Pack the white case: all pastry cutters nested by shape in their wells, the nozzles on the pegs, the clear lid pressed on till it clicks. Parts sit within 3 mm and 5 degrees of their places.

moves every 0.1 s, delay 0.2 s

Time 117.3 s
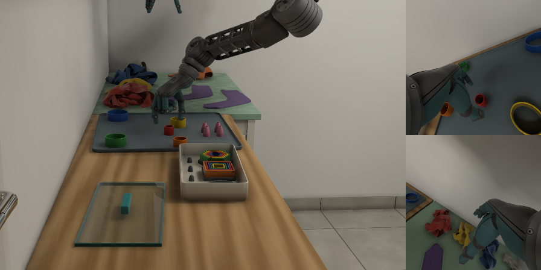C516 R462527780500600500401500489096t515488623i521606624m504606625r487607622e540465856 L474599642500600500583500555046t515495624i515411626m506457574r490460566e559518599

L502513501t500495500i500504500
L501515501t500496500i500504500
L500513500t500496500i500504500
L500508500t500496500i500504500
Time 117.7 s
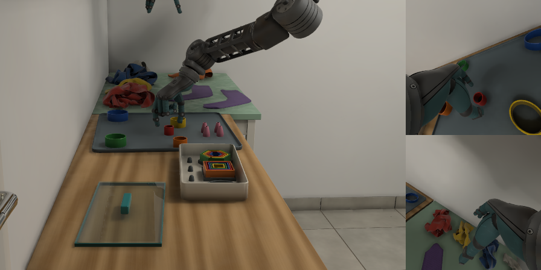C516 R462527780500600500401500489096t515488623i521606624m504606625r487607622e540465856 L474602642500600500583499555040t515491624i515415626m506457574r490460566e559519600

L500504500t500497500i500505500
Lt500497500i500505500
Lt500497500i500505500
Lt500496500i500506500
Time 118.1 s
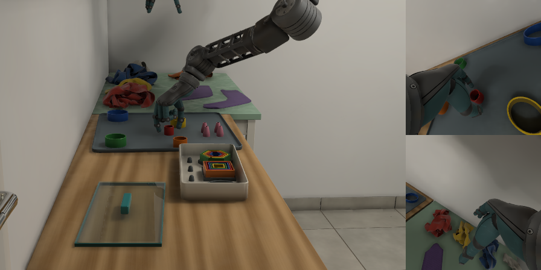C516 R462527780500600500401500489096t515488623i521606624m504606625r487607622e540465856 L474606642500600500583500555032t515486624i515421626m506457574r490460566e559520602

Lt500496500i500506500
Lt500496500i500506500
Lt500496500i500506500
Lt500496500i500506500
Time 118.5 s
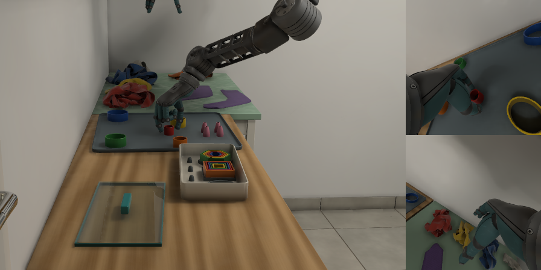C516 R462527780500600500401500489096t515488623i521606624m504606625r487607622e540465856 L474606642500600500583500555024t515482624i515428626m506457574r490460566e559520602

Lt500496500i500506500
Lt500496500i501506500
Lt500496500i501506500
Li500505499
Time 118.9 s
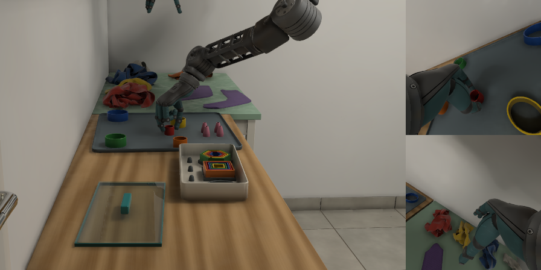C516 R462527780500600500401500489096t515488623i521606624m504606625r487607622e540465856 L474606642500600500583500555017t515478624i515434626m507457574r490460566e559520602

Lt500490498i501511497m500500498r500500498
Lt501482495i502517493m500500497r500500497
Lt502480494i503518493m500500497
L500498500t502479494i503519493m500500497r500500497
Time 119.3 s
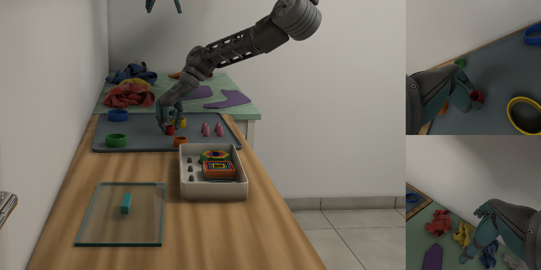C516 R462527780500600500401500489096t515488623i521606624m504606625r487607622e540465856 L474606642500600500583500555016t515477625i515437626m507457574r490460566e559520602

L500488500m500500497r500500497
L501476498500499500500t502480495m500500497
L504468486500497500500m500500497r500500497
L508468471500495500500
